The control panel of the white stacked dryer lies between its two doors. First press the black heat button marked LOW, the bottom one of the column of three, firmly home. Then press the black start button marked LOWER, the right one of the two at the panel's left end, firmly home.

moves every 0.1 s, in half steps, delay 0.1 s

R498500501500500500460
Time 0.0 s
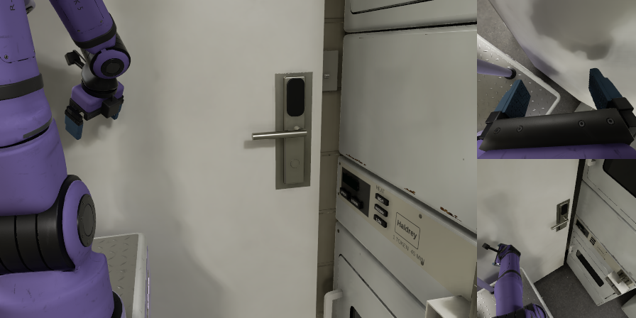C517 R411539463458576549552475582094e429439354

R512506498499498496460
R532516496497496491460
R558528496494494483460
R580540494494492475460
R597546493492490469477
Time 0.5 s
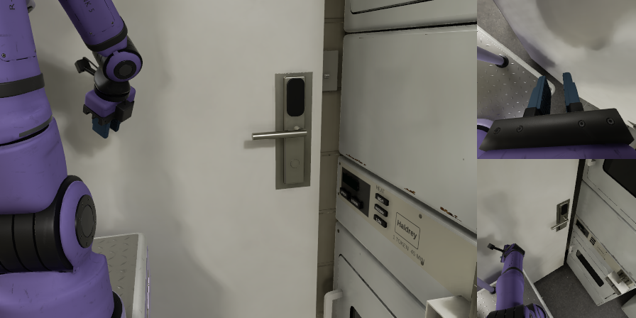C517 R424545462465582545545472585001e428439359

R601548492492490469500
R601548492492490469500
R601548492490490470500
R599546493490490470500
R599546493492490471500
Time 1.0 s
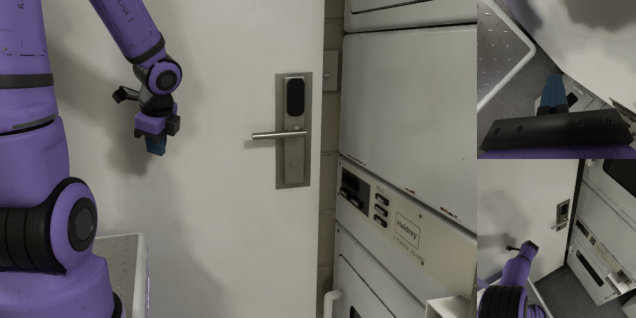C517 R451558460486592535527469591000e429438374

R601546494492490471500
R603544493492490469500
R603544493492490469500
R601544494492490469500
R599542495492492471500
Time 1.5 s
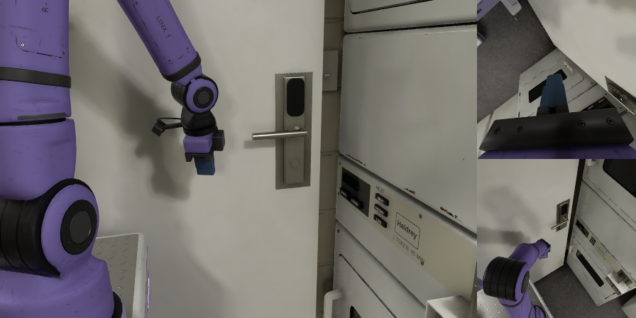C517 R479571458508596528509471595000e436441393

R601542494492492471500e533522575
R602542496492490471500
R600540496492490471500
R601540494492490471500
R604540495492490471500
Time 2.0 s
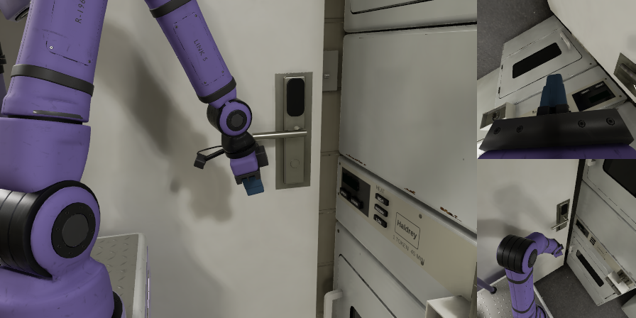C517 R508582457531592523493478597000e449448411

R600538496492492471500
R602538496494492470500
R600538496494490470500
R601538494492490471500
R601536498493490473500
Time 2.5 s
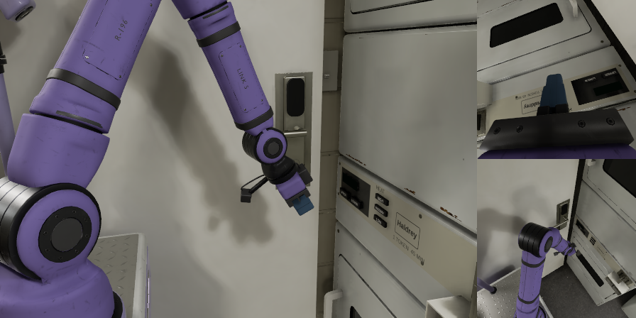C517 R536594456552583521480488597000e467459424

R601536498493490473500
R594532496494492475500
R579528497494494477500
R561520499496494482500
R544514500498496488500
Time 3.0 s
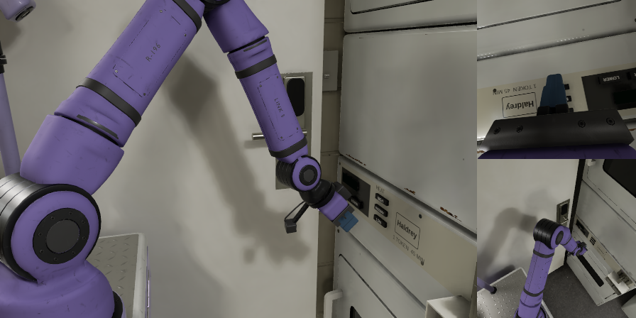C517 R559602456566572521471499596000e481473433

R523506499499498492500
R506500500
hold
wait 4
R496496499
hold
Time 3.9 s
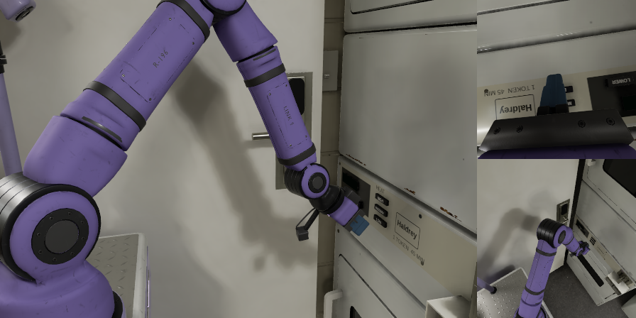C517 R562603456569569521470500595000e483475434

hold
R500498500
R513498506
R525498513
R528498514
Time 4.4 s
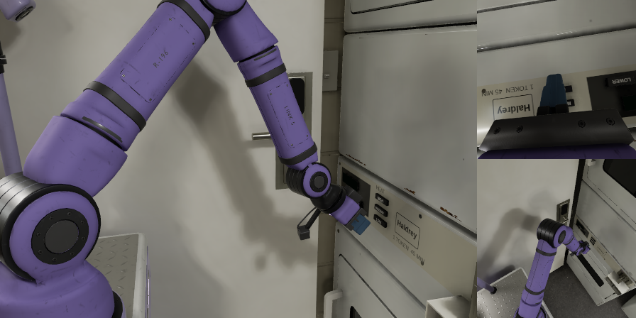C517 R565603458569569522470500595000e484476434

R526498508
R523496505
R518498503
R513498502
R511498501
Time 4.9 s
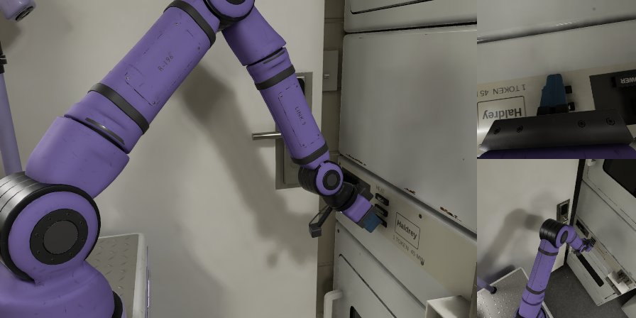C517 R570603459569570521470500595000e487478434

R511498501
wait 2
R491498499
R472498499
R453498518500496500500
R451498544500492500500
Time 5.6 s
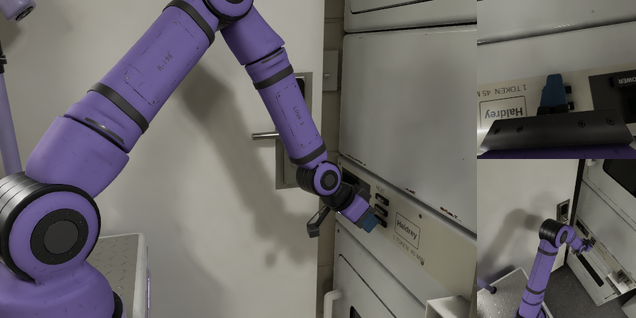C517 R567603459569570522470500595000e484476436

R457500573500488500500
R467500591500486500500
R478498592500486500500
R490498583500488500500
R507500559500492500500
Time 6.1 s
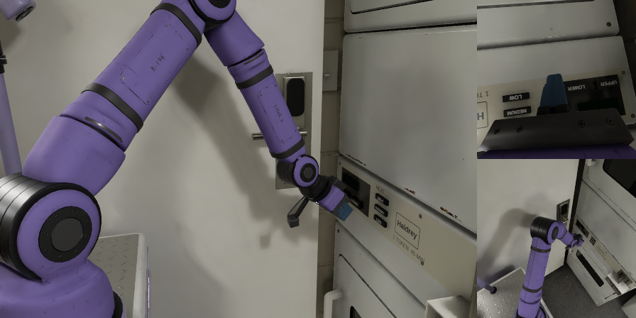C517 R558604481565570529459500591000e477479444

R517498539500494500500
R523498518
R521498508
R518496503
R515496499
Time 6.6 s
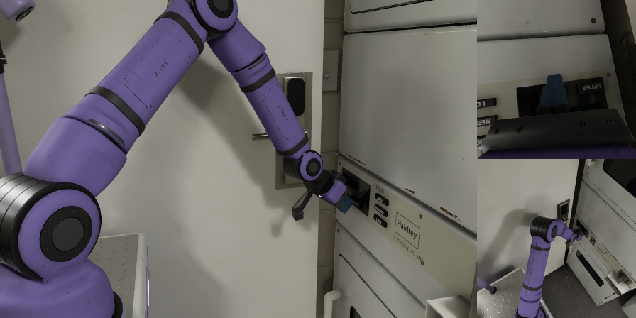C517 R563604489564570531456500590000e479483446

R515496499
R515496499
R515496499501500497500
hold
hold
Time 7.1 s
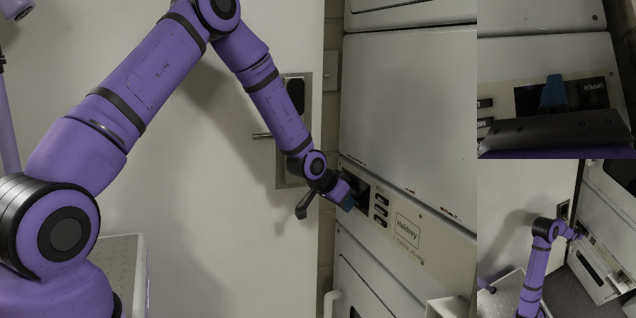C517 R564604489564570532455500589000e480483445

R499496498
R480494492501500497540
R457482478500500500540
R442470464500500500540
R438466459500500500540
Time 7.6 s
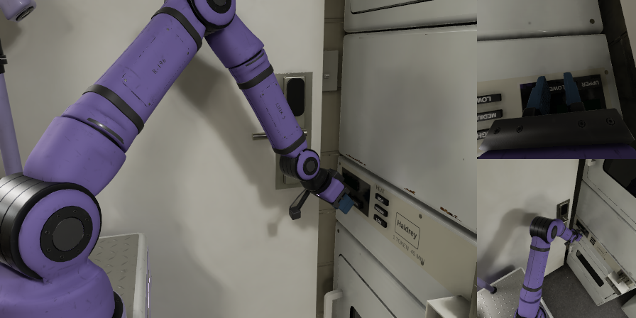C517 R557601485564569532455500589043e476477443

R438466459500500500540
R446470465500502500531
R455474471
R466482480
R478486484
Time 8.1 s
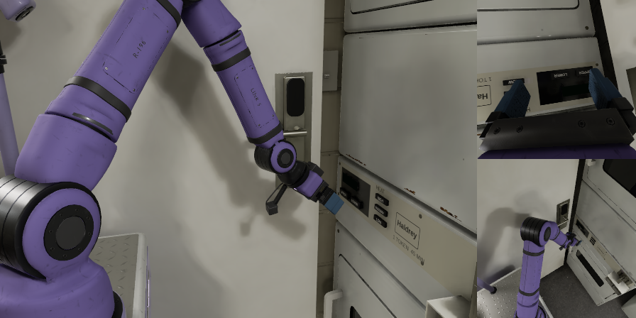C517 R543593476565569532456500590094e466467437

R489494491
hold
hold
hold
hold
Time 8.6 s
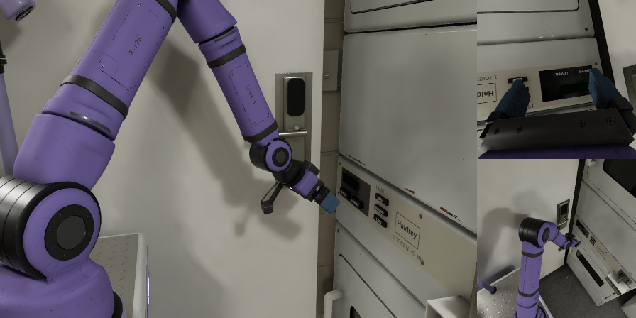C517 R542593475565569532456500590094e466466436

hold
hold
hold
hold
hold
